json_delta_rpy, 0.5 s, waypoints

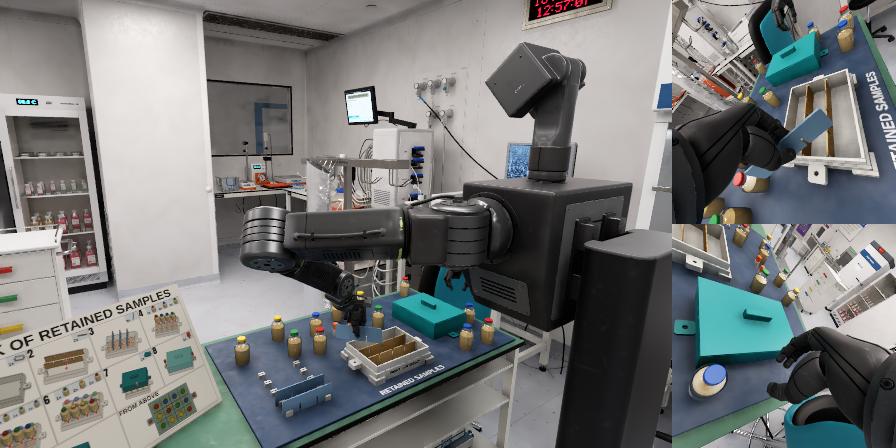R 496 -332 1013, 0 0 -100, 71 70 0, 29, tips 13 18 104, 20 60 106, 5 60 105, -8 34 56, -18 33 50. L 423 143 1011, -6 -4 -100, -57 82 0, 0, tips 13 -32 104, 20 -45 105, 5 -45 105, -8 -35 51, -18 -34 46. Base. Camera -328 695 1515, 82 -53 -22, -54 -84 1

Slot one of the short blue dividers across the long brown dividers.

{"right": {"position": {"x": -0.1, "y": -0.8, "z": -0.3}, "grip": 0.37, "thumb": {"thumb_x": 0.1, "thumb_y": -0.7, "thumb_z": 0.4}, "index": {"index_x": 0.0, "index_y": 0.2, "index_z": 0.0}, "middle": {"middle_x": 0.0, "middle_y": 0.1, "middle_z": 0.0}, "ring": {"ring_x": -0.1, "ring_y": -0.1, "ring_z": -0.3}, "little": {"little_x": 0.2, "little_y": 0.1, "little_z": 0.0}}, "left": {"position": {"x": -10.1, "y": -135.7, "z": -17.7}, "rotation": {"roll": -3.5, "pitch": 0.4, "yaw": -34.1}, "thumb": {"thumb_x": 0.2, "thumb_y": -3.4, "thumb_z": -1.1}, "index": {"index_x": -0.2, "index_y": 2.1, "index_z": -1.0}, "middle": {"middle_x": -0.2, "middle_y": 1.0, "middle_z": -0.6}, "ring": {"ring_x": 0.1, "ring_y": 0.4, "ring_z": 0.3}, "little": {"little_x": 0.2, "little_y": 0.0, "little_z": -0.1}}}
